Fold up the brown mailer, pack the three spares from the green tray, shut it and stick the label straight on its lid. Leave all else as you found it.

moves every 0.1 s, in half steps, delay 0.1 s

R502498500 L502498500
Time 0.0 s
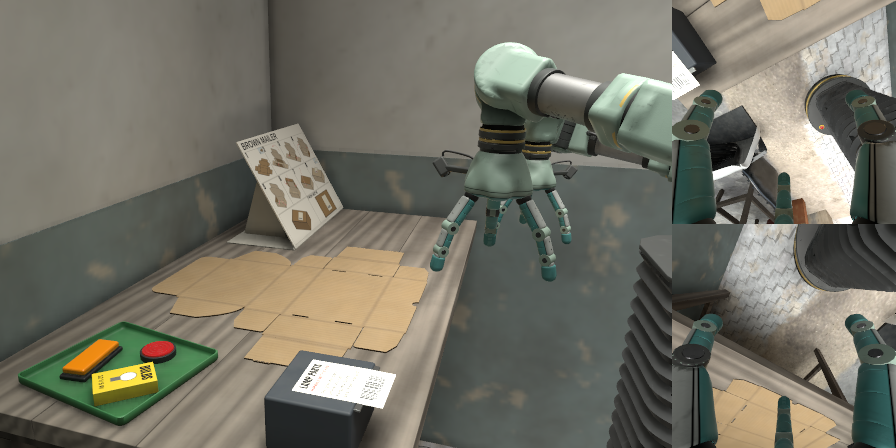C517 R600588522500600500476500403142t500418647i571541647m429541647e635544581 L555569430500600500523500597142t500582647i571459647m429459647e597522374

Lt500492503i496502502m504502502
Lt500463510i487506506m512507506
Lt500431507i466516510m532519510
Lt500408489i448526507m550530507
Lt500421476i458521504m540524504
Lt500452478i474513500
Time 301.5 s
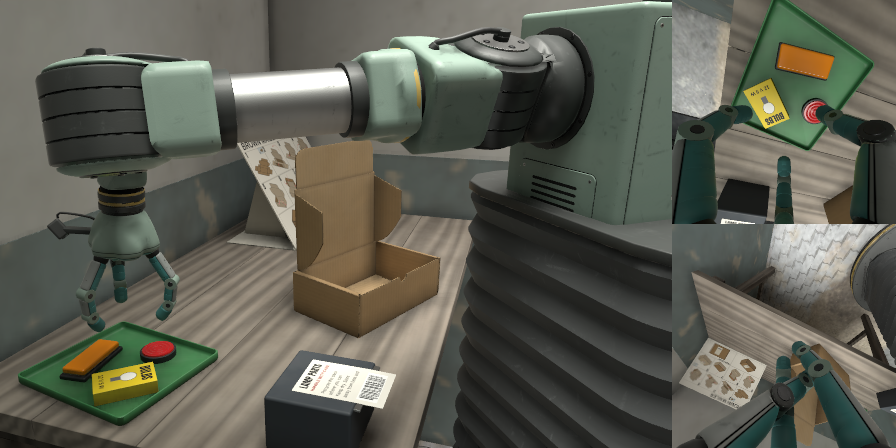C517 R614548529468591527455511411028t500534630i513512655m487507655e702502500 L426589430493600502455495589080t500548646i542476646m458476646e454515363

L503506488494580499500
L503506490496580498500
L503508490496580498500
L503508488496580498500
L503508488496582498500
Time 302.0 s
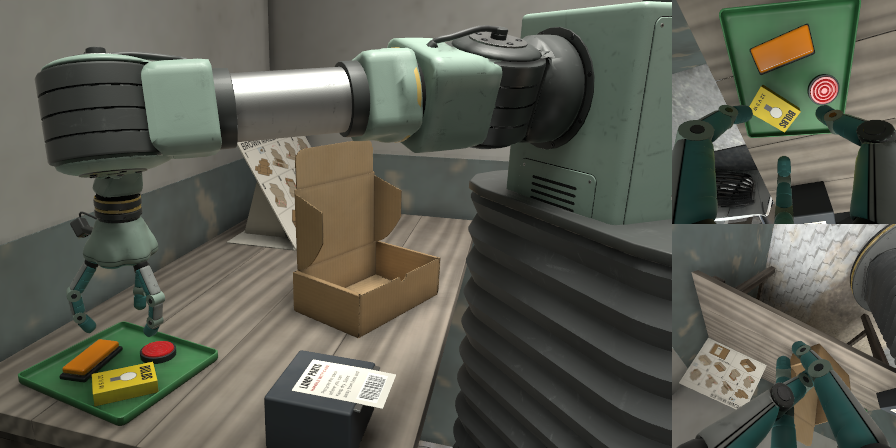C517 R614548529468591527455511411028t500534630i513512655m487507655e702502500 L426592428496600502510499600080t500548646i542476646m458476646e454514363

L503506488498582498500
L503508488498582498500
L503508488498580498500
L501508488498580498500
L501506490498580496500
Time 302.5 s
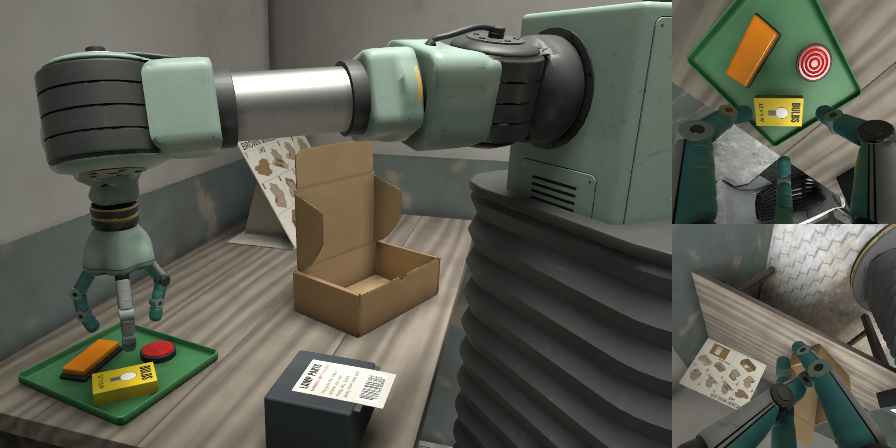C517 R614548529468591527455511411028t500534630i513512655m487507655e702502500 L427594425498600501563501578080t500548646i542476646m458476646e454514362

L503506490498576496500
L503504494498556498500
hold
hold
L502496498
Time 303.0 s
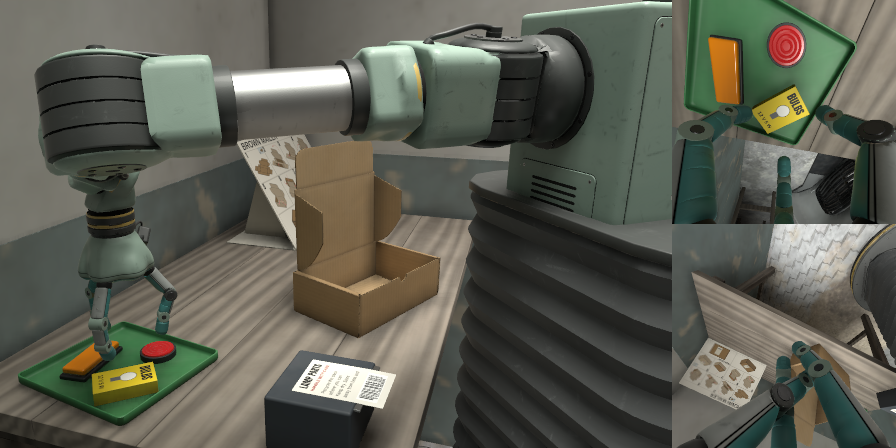C517 R614548529468591527455511411028t500534630i513512655m487507655e702502500 L427596424500600500591500542080t500548646i542476646m458476646e454514363

hold
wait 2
L504530498
L506562500
L506580498
L504572500
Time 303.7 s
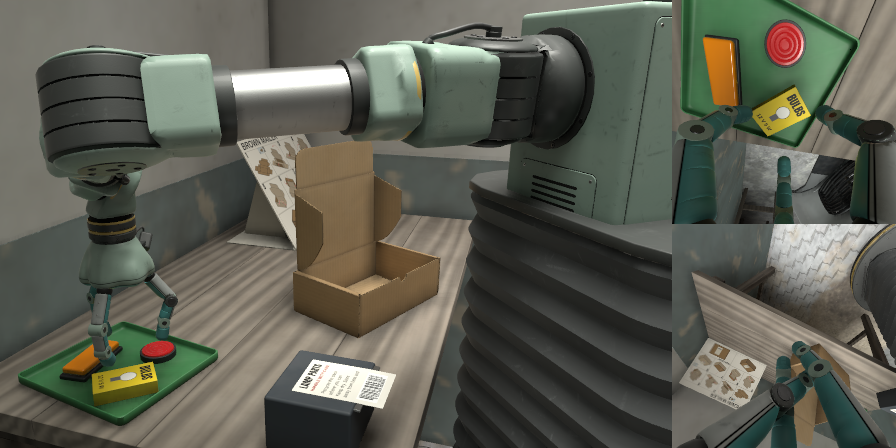C517 R614548528468591527455511411028t500534630i513512655m487507655e702502500 L427599423500600500591500541081t500548646i542476646m458476646e454514364

L502546498
hold
hold
hold
hold
